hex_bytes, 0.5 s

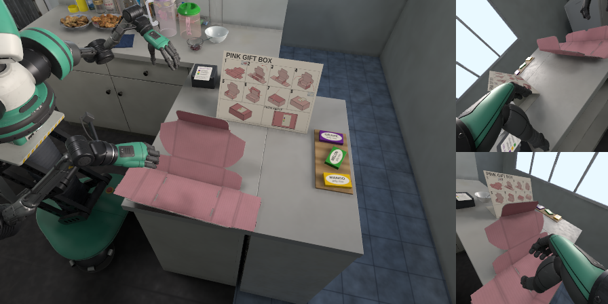R -261 682 545, -2 92 38, 96 -8 25, 50, tips 14 14 125, 21 79 125, 4 79 125, -12 80 122, -28 82 110. L -261 651 1031, 14 99 -9, -83 17 53, 96, tips 15 12 123, 21 -104 125, 4 -106 125, -12 -107 122, -28 -104 102. Base. Camera 1672, 2 76 64, 100 -2 0

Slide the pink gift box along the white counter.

66079A8756A56474EA9D380A85880180079C7FF80079C7FF80079F80180078E8008008008008008008004728076F58117F48D48078018CB7FF8008C680180E883843800800800
